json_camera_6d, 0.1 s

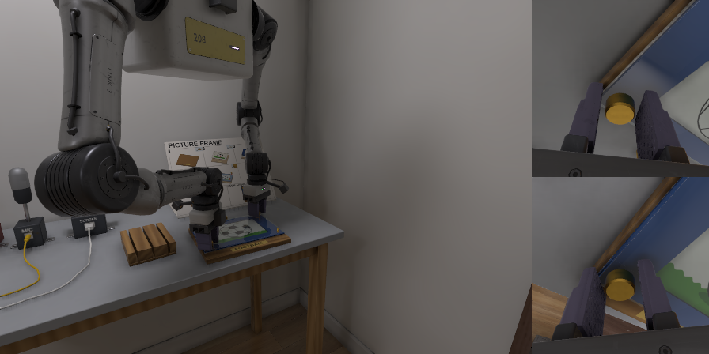R -157 178 762, 1 97 25, 26 -24 94, 32. L -30 121 985, 1 97 25, -54 21 -81, 32. Base. Camera 398, 0 -97 -25
{"right": {"position": [-0.157, 0.178, 0.762], "rotation": [-0.966, -0.059, 0.252, 0.259, -0.239, 0.936], "gripper": 0.032}, "left": {"position": [-0.030, 0.121, 0.985], "rotation": [0.841, 0.126, -0.526, -0.541, 0.212, -0.814], "gripper": 0.032}, "base": [0.000, 0.000, 0.000]}

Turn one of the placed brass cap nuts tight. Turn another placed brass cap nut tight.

{"right": {"position": [-0.157, 0.178, 0.762], "rotation": [-0.959, 0.074, -0.274, -0.284, -0.235, 0.930], "gripper": 0.032}, "left": {"position": [-0.031, 0.121, 0.985], "rotation": [1.000, -0.002, -0.023, -0.022, 0.248, -0.968], "gripper": 0.032}, "base": [0.000, 0.000, 0.000]}
